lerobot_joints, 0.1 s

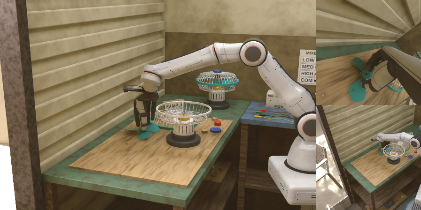R joints 14 34 76 -58 67 62, 726 -276 904, 0 0 -100, 24 -97 0, 55, tips 21 28 176, 30 105 178, 5 105 178, -18 106 173, -39 108 155. Torso joints 412. Camera 665 1515 1490, -1 -96 -26, -100 1 0
{"j1.pos": 13.8, "j2.pos": 34.4, "j3.pos": 76.1, "j4.pos": -58.0, "j5.pos": 67.2, "j6.pos": 62.2, "grip.pos": 41, "thumb_x.pos": 21.2, "thumb_y.pos": 28.1, "thumb_z.pos": 176.4, "index_x.pos": 29.7, "index_y.pos": 104.9, "index_z.pos": 178.4, "middle_x.pos": 5.2, "middle_y.pos": 104.6, "middle_z.pos": 177.6, "ring_x.pos": -17.8, "ring_y.pos": 105.5, "ring_z.pos": 172.8, "little_x.pos": -39.1, "little_y.pos": 108.1, "little_z.pos": 155.2, "t1.pos": 412.2}

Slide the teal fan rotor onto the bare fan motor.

{"j1.pos": 13.8, "j2.pos": 34.7, "j3.pos": 76.6, "j4.pos": -58.1, "j5.pos": 66.4, "j6.pos": 63.2, "grip.pos": 41, "thumb_x.pos": 20.9, "thumb_y.pos": 27.6, "thumb_z.pos": 176.4, "index_x.pos": 29.8, "index_y.pos": 105.6, "index_z.pos": 178.4, "middle_x.pos": 5.2, "middle_y.pos": 104.6, "middle_z.pos": 177.6, "ring_x.pos": -17.7, "ring_y.pos": 105.7, "ring_z.pos": 172.7, "little_x.pos": -39.1, "little_y.pos": 108.3, "little_z.pos": 155.2, "t1.pos": 412.3}
